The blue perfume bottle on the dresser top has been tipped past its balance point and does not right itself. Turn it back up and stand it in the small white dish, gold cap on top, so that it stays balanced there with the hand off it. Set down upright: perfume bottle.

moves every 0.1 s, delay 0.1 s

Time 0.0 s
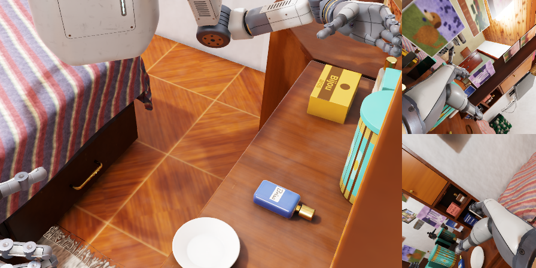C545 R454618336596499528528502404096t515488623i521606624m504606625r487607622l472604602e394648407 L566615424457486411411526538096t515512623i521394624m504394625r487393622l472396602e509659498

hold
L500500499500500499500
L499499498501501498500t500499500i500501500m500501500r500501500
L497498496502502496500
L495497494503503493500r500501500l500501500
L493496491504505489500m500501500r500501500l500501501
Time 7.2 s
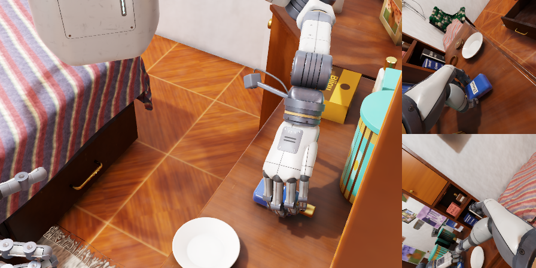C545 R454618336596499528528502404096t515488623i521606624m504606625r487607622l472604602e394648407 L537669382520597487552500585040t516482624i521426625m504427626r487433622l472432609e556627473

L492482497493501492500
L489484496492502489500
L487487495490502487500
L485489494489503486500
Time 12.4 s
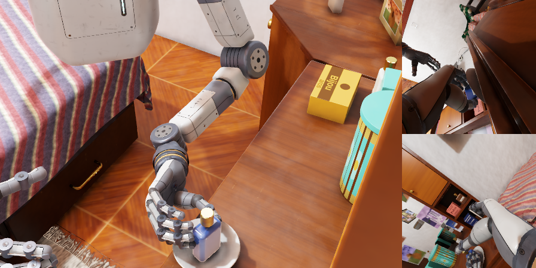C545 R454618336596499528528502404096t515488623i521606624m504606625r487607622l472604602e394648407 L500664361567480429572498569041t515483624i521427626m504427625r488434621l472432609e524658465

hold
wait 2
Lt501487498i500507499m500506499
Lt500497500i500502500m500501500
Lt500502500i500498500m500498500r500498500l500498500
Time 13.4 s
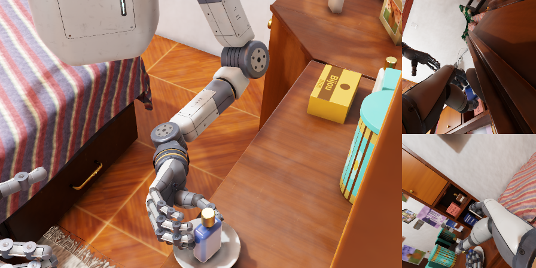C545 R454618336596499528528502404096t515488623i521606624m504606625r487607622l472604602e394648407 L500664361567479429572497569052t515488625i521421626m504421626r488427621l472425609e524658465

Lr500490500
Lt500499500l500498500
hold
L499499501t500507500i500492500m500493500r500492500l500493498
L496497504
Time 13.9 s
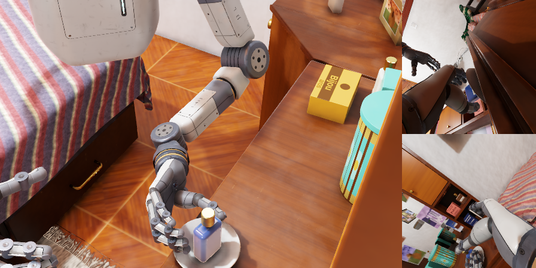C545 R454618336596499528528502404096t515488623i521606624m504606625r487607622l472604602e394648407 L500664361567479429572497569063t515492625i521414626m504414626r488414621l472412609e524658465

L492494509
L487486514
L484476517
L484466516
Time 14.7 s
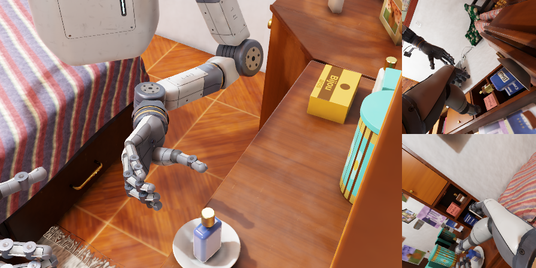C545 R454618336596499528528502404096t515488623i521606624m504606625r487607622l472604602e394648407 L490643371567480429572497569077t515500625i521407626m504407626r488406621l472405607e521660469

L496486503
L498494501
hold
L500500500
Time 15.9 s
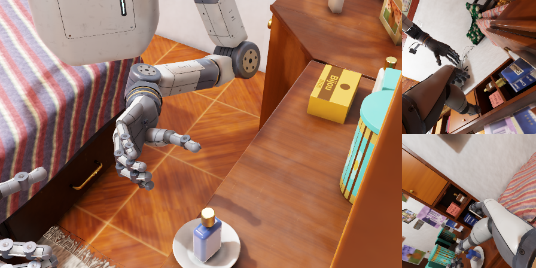C545 R454618336596499528528502404096t515488623i521606624m504606625r487607622l472604602e394648407 L488638372567479429572497569077t515500625i521407626m504407626r488406621l472405607e520660468

hold
hold
hold
hold
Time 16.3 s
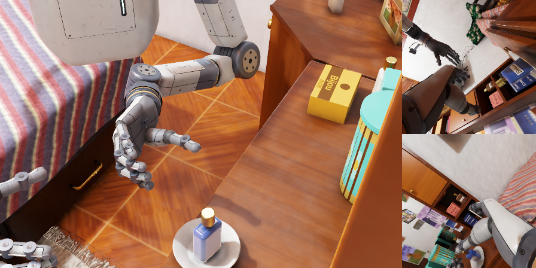C545 R454618336596499528528502404096t515488623i521606624m504606625r487607622l472604602e394648407 L488638372567479429572497569077t515500625i521407626m504407626r488406621l472405607e520660468

hold
hold
hold
hold
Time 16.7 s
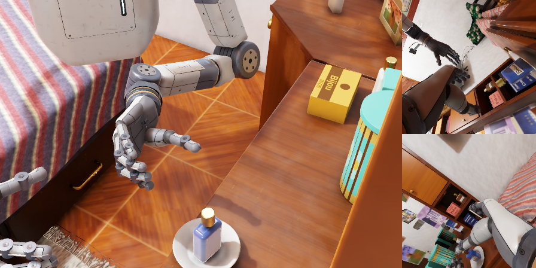C545 R454618336596499528528502404096t515488623i521606624m504606625r487607622l472604602e394648407 L488638372567479429572497569077t515500625i521407626m504407626r488406621l472405607e520660468

done
